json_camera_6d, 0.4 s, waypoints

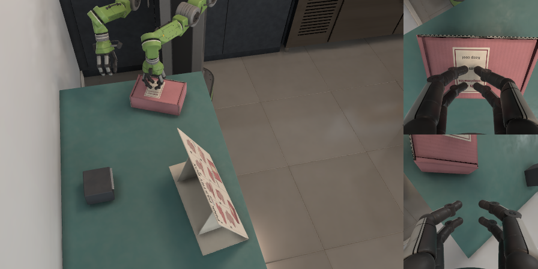R -438 -297 1794, 9 90 43, -19 44 -88, 29, tips 18 -23 146, 18 23 147, -18 23 146, -18 -24 146. L -227 -242 1817, -4 61 79, 98 18 -8, 10, tips 18 13 147, 18 -13 147, -18 -14 147, -18 13 147. Base. Camera 1428, 4 -60 -80
{"right": {"position": [-0.438, -0.297, 1.794], "rotation": [0.977, 0.000, -0.213, -0.192, 0.438, -0.879], "gripper": 0.029, "thumb": [0.018, -0.023, 0.146], "index": [0.018, 0.023, 0.147], "middle": [-0.018, 0.023, 0.146], "ring": [-0.018, -0.024, 0.146]}, "left": {"position": [-0.227, -0.242, 1.817], "rotation": [0.195, -0.775, 0.601, 0.980, 0.182, -0.084], "gripper": 0.010, "thumb": [0.018, 0.013, 0.147], "index": [0.018, -0.013, 0.147], "middle": [-0.018, -0.014, 0.147], "ring": [-0.018, 0.013, 0.147]}, "base": [0.000, 0.000, 0.000]}

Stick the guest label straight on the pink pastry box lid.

{"right": {"position": [-0.439, -0.296, 1.795], "rotation": [0.977, 0.000, -0.214, -0.192, 0.438, -0.878], "gripper": 0.030, "thumb": [0.019, -0.023, 0.147], "index": [0.018, 0.023, 0.147], "middle": [-0.018, 0.023, 0.146], "ring": [-0.018, -0.023, 0.146]}, "left": {"position": [-0.209, -0.263, 1.787], "rotation": [0.195, -0.766, 0.613, 0.980, 0.179, -0.088], "gripper": 0.031, "thumb": [0.018, 0.026, 0.147], "index": [0.018, -0.027, 0.147], "middle": [-0.018, -0.026, 0.147], "ring": [-0.018, 0.026, 0.147]}, "base": [0.000, 0.000, 0.000]}
